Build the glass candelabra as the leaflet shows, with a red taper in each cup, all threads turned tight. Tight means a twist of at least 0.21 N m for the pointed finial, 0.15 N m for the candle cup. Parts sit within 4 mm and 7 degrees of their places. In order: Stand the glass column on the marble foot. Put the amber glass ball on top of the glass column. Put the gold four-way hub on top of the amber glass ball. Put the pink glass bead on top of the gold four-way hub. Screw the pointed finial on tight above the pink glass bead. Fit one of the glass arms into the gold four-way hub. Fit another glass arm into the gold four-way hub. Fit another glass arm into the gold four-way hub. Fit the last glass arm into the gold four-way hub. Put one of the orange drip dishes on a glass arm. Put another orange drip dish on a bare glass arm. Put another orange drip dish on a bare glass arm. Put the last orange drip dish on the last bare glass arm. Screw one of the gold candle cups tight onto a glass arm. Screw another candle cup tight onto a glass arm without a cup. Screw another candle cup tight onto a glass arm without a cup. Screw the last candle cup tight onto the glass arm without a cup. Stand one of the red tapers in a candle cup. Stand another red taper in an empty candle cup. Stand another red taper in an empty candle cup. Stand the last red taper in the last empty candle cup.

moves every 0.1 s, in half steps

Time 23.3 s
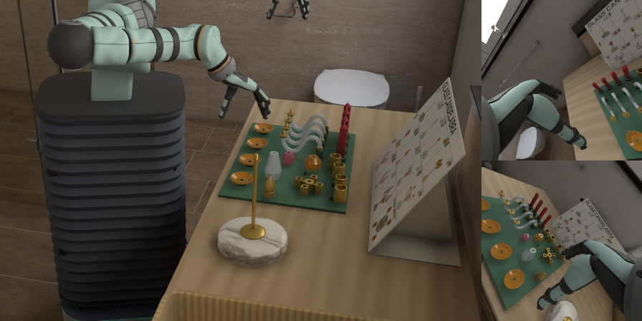C529 R505650583500600500599500514081t513490603i518589604m503590605e421596538 L534618675500600500401500487081t513510603i518411604m503410605e491567744

R498496501 L496498502
B500497498
B499490491
R497498499 L499496498 B498481482
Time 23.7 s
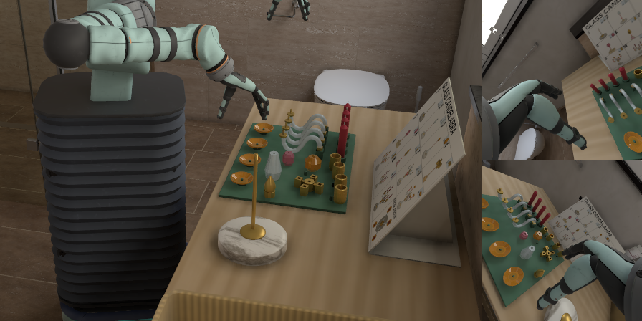C529 R503650579499600500599501512081t513490603i518589604m503590605e419596536 L534618671500600500401500489081t513510603i518411604m503410605e492567741

B497471474
B495461466
B494453458
B493447452
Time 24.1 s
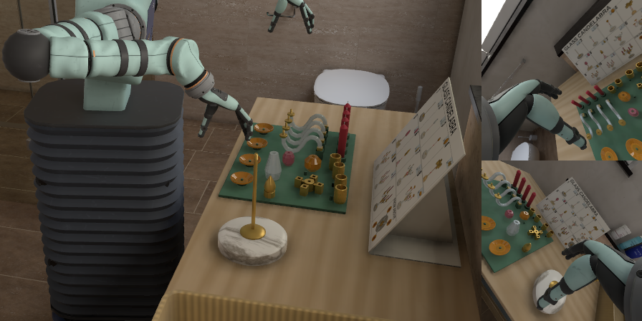C529 R492650551500600500600500501081t513490603i518589604m503590605e405596520 L534618638500600500400500500081t513510603i518411604m503410605e499567717

B492442448
B491438444
B490435441
B490434441
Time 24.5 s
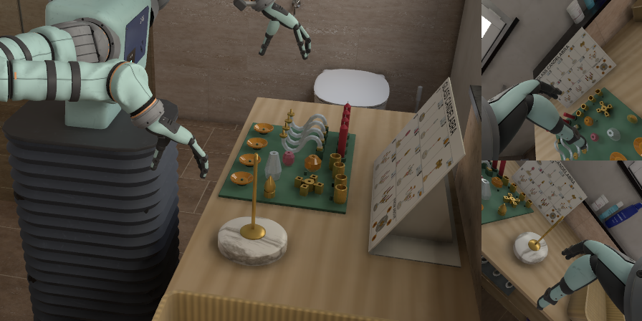C529 R469650512500600501599500483081t513490603i518589604m503590605e379596497 L525618591500600500402500517081t513510603i518411604m503410605e505567675

B490434441
B491435442
B492439445
B492445450
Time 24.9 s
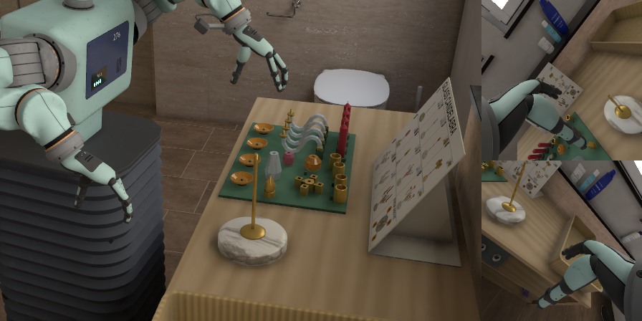C529 R439650476500600501594500466081t513490603i518589604m503590605e348596478 L508618544500600501406500534081t513510603i518411604m503410605e503567632

B493451456
B495457462
B496466470
B497475478
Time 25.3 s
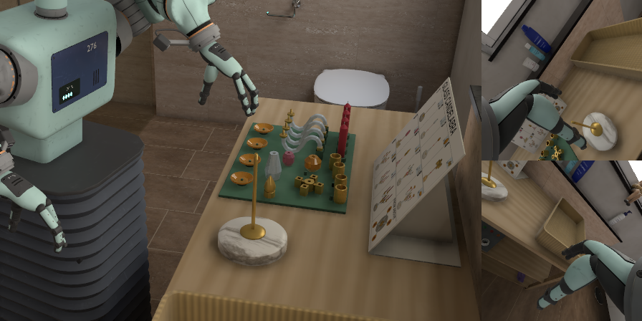C529 R418650458500600501590500457081t513490603i518589604m503590605e326596468 L494618518500600501410500544081t513510603i518411604m503410605e498567603

B498485486
hold
hold
hold
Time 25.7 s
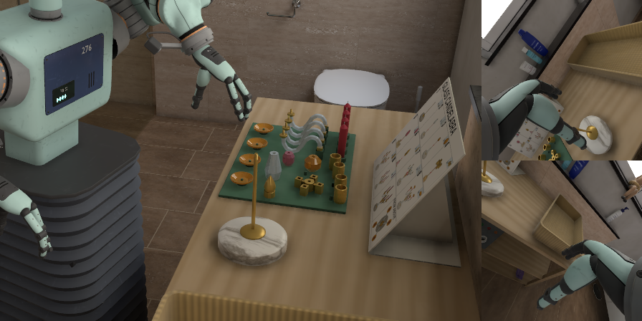C529 R415650457500600500589500455081t513490603i518589604m503590605e321596466 L492618515500600500411500546081t513510603i518411604m503410605e496567597

hold
hold
hold
hold
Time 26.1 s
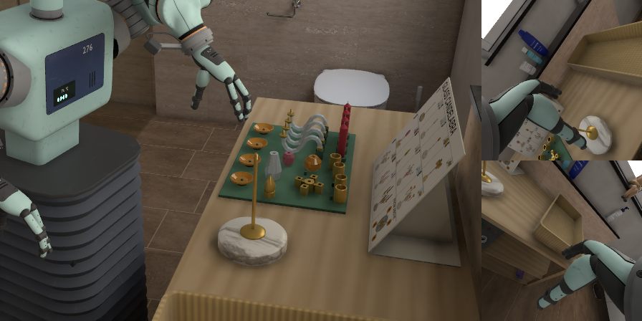C529 R415650456500600501589500455081t513490603i518589604m503590605e320596467 L492618515500600500411500546081t513510603i518411604m503410605e496567596

hold
hold
hold
Li501500500
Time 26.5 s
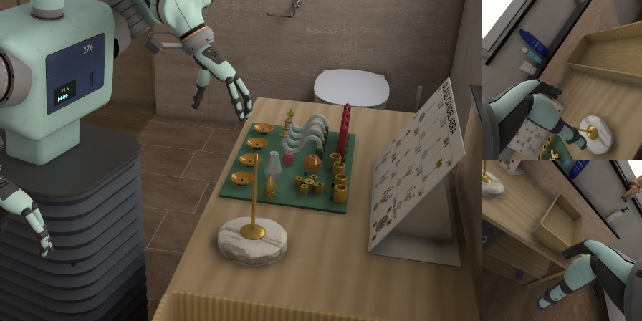C529 R415650456500600501589500455081t513490603i518589604m503590605e321596467 L492618515500600500411500546081t513510603i518411604m503410605e496567597

Lm501500500
Li502500500m502500500
hold
hold
hold
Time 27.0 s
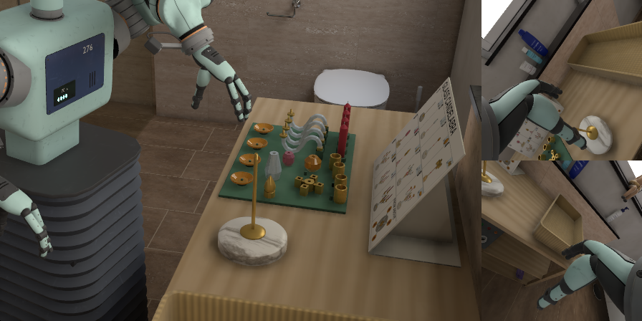C529 R415650456500600501589500455081t513490603i518589604m503590605e321596467 L492618515500600500411500546081t513510603i520411604m505411605e496567597

hold
hold
R498498501
R497500499
R496504497497502499500e497516499
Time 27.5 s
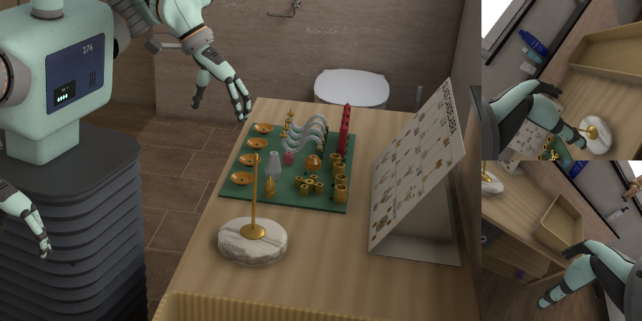C529 R415651456500600500589500455081t513490603i518589604m503590605e320596467 L492618515500600500411500546081t513510603i520411604m505411605e496567597

R495508494e496528500
R495514489496500497500e496536502
R497522490496500497500e496548500
R500528491496500497500e497560499
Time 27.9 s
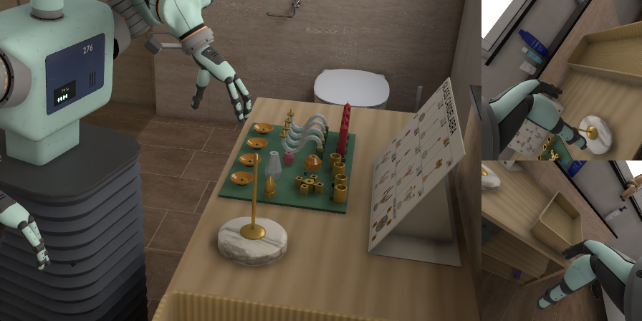C529 R414655453502600498589498454081t513490603i518589604m503590605e319604467 L492618515500600500411500546081t513510603i520411604m505411605e496567597

R506534495496498497500e501568497
R517542503495496496500e511580495 Le499500498
R529546512495492496500e521592494
R543550523497488495500e536598491
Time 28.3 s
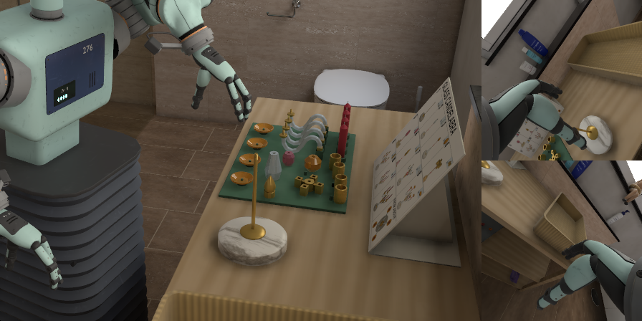C529 R420666454504600495591494459081t513490603i518589604m503590605e321622466 L492618515500600500411500545081t513510603i520411604m505411605e496567597

R561550536497482495500e552602487
R578546552497476495500e571602484
R595540571496472493500e588598484
R605532590493466490500e605592485
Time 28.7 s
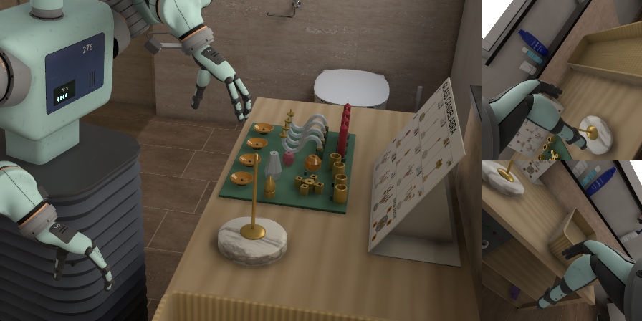C529 R438677466510599493597489477081t513490603i518589604m503590605e336644463 L492618515500600500411500546081t513510603i520411604m505411605e496567597

R610518610488458490500e619582486
R611504625486454489500e633566488
R607490639480450488500e644546491
R593480646477448485500e647528497
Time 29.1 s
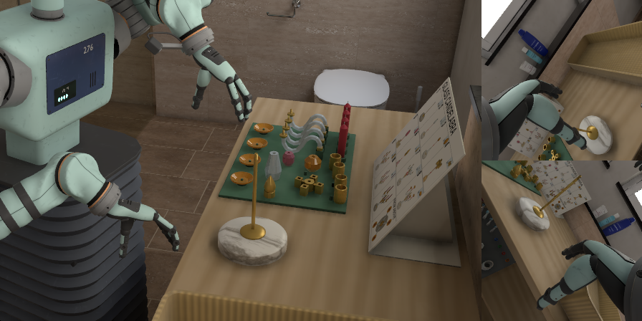C529 R463677493521597485597481514081t513490603i518589604m503590605e366659460 L492618515500600500411500545081t513510603i520411604m505411605e496567597

R576472648471448483500e647510501
R559470643466448482500e642492506
R542468636465448480500e635476509
R527470623462452479500e624464513
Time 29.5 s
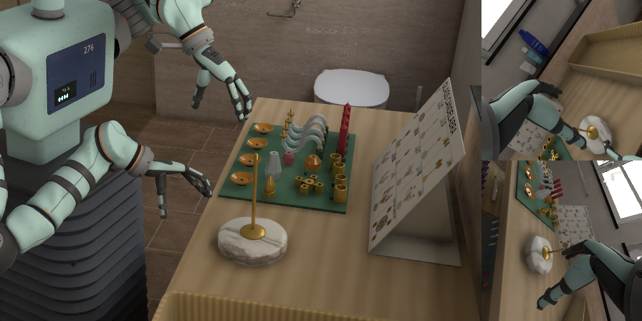C529 R476671523543586471581478555081t513490603i518589604m503590605e398658462 L492618515500600500411500545081t513510603i520411604m505411605e496567597

R512474606462456479500e609458516
R504478590465460480500e596454516
R497486573469466482500e581454517
R493488557471472483500e567456517
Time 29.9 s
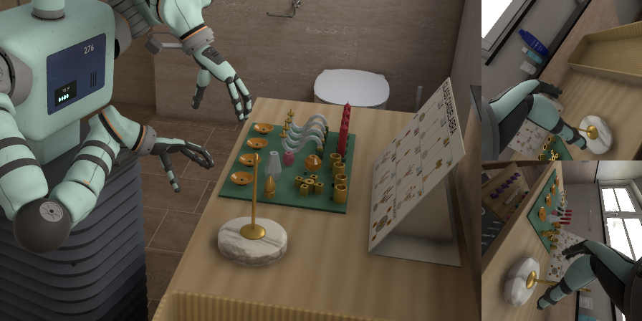C529 R478667541563569464559486579081t513490603i518589604m503590605e420650466 L492618515500600500411500545081t513510603i520411604m505411605e496567597

R493492544475478486500e550460515
R493494530481482489500e537468510
R495494521487488493500e523476506
R497498511e513488503
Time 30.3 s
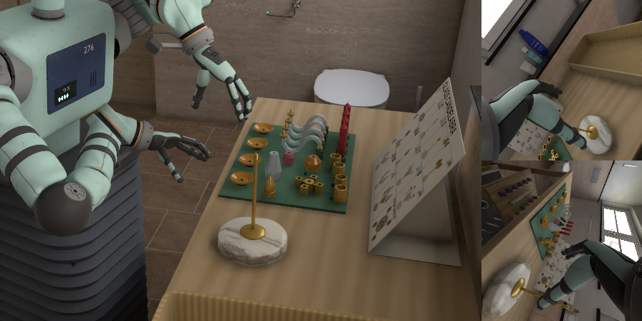C529 R477666547572558464549493587081t513490603i518589604m503590605e428643469 L492618515500600500411500546081t513510603i520411604m505411605e496567597

hold
hold
R498496501
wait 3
R496496502
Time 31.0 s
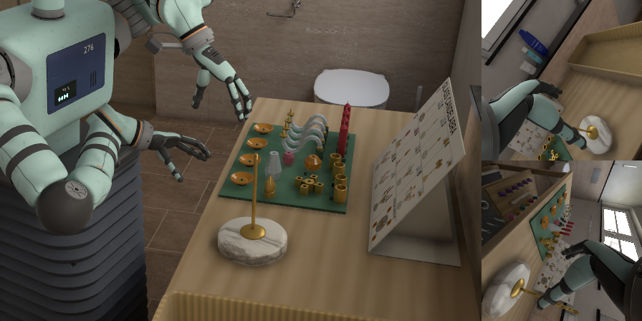C529 R477666547572559464549493587081t513490603i518589604m503590605e429643470 L492618515500600500411500546081t513510603i520411604m505411605e496567597

hold
hold
hold
R499496503 Le514528497
Le526554493
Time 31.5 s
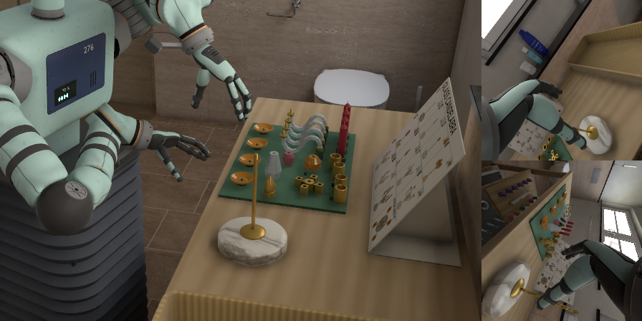C529 R477666547572559464549493587081t513490603i518589604m503590605e429643470 L492618515500600500411500546081t513510603i520411604m505411605e497569596

L498498501e527566486
Le524568485
Le515556486
hold
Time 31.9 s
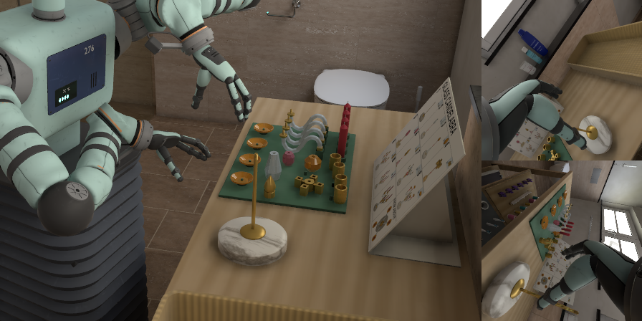C529 R477666547572559464549493587081t513490603i518589604m503590605e429643470 L492618515500600500411500545081t513510603i520411604m505411605e502582594

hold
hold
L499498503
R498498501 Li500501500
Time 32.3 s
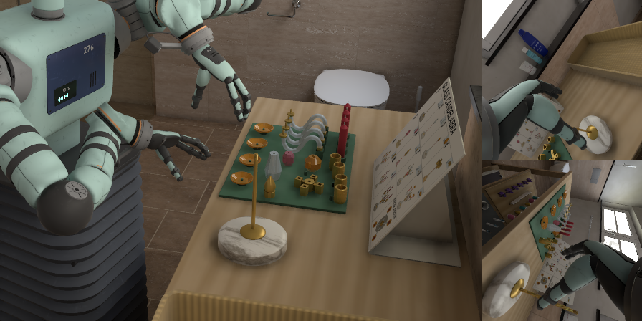C529 R477666547572559464549493587081t513490603i518589604m503590605e429643470 L492618515500600500411500546081t513510603i520411604m505411605e502582594

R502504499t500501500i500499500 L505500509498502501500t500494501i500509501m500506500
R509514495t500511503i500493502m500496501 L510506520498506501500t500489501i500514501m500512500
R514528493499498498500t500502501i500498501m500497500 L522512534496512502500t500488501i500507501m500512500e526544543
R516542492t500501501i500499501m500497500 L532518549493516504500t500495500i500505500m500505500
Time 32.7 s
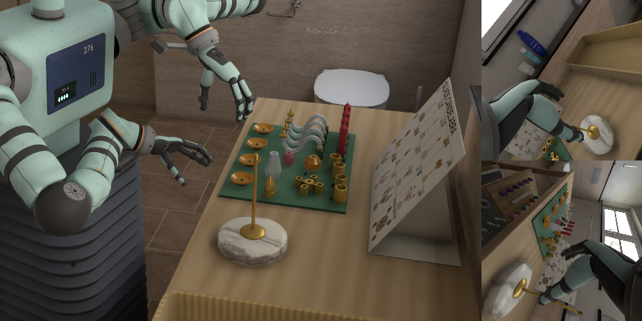C529 R479669546573558464549493587078t513495605i518585606m503587606e428643469 L495620519499600499413500550066t513501605i520423606m505421605e505587599

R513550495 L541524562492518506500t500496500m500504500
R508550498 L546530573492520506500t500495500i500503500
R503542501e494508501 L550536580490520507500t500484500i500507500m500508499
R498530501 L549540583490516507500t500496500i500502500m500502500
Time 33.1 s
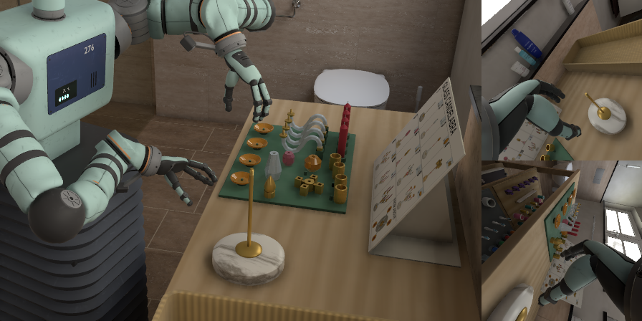C529 R481681545573558464548493587079t513493604i518584606m503586605e426646469 L505627534493599492422500562055t513493605i520426606m505426605e511602621

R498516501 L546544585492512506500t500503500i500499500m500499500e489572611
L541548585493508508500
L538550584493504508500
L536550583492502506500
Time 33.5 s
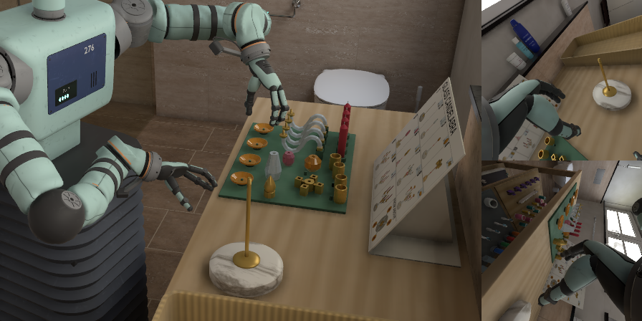C529 R481683545573558464548493587079t513493604i518584606m503586605e425647469 L515638552487598486426500567057t513495605i520426606m505425605e506615646

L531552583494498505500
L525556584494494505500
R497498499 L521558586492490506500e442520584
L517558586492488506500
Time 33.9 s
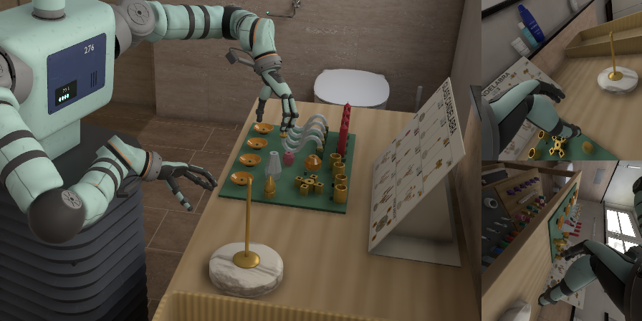C529 R481683545573558464548493587079t513493604i518584606m503586605e425647469 L521650571483596479424501565058t513496605i520425606m505425605e494620667

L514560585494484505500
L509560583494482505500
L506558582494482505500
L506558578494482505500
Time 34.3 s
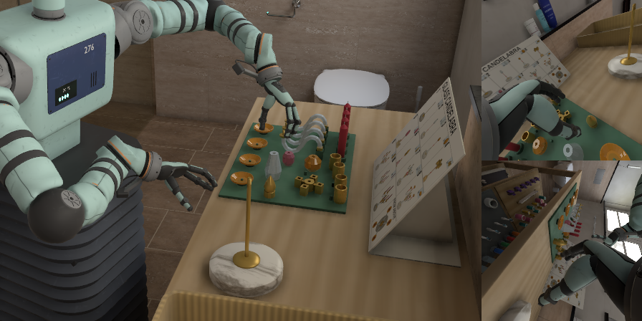C529 R481683545573558464548493587079t513493604i518584606m503586605e425646469 L524664589482594471416501554058t513496605i520425606m505425605e480618682

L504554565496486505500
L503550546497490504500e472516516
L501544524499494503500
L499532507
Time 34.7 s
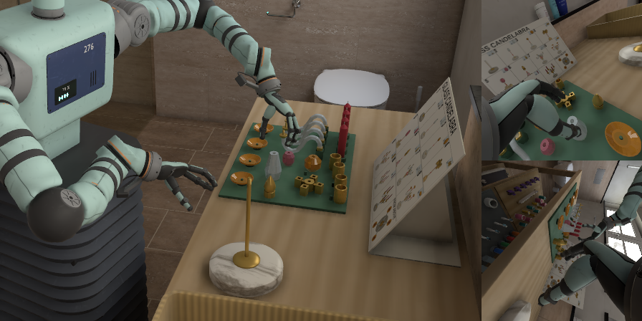C529 R481683545573558464548493587079t513493604i518584606m503586605e425646469 L525675600482593467412500548058t513496605i520425606m505425605e473620687

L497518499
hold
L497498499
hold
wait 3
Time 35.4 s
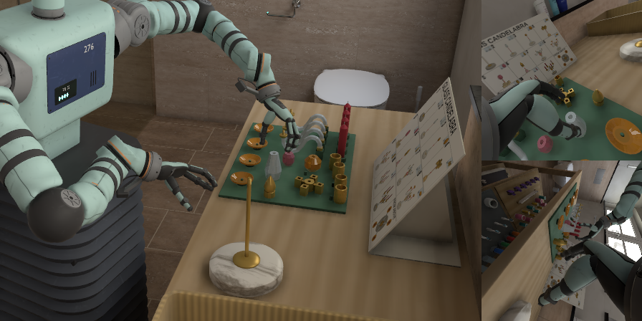C529 R481683545573558464548493587079t513493604i518584606m503586605e425646469 L525678600482593467412500547058t513496605i520425606m505425605e473622686

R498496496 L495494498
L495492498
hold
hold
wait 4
